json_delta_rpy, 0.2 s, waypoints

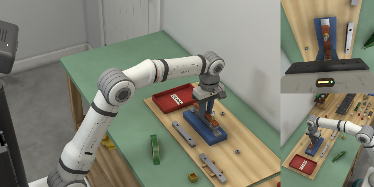R 634 17 91, 0 0 -100, -100 -1 0, 19. Base. Camera -149 -980 1154, 36 70 -62, 89 -46 -1

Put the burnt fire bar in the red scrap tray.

{"arm": {"position": {"x": 0.2, "y": 0.0, "z": 7.7}, "grip": 0.00}}
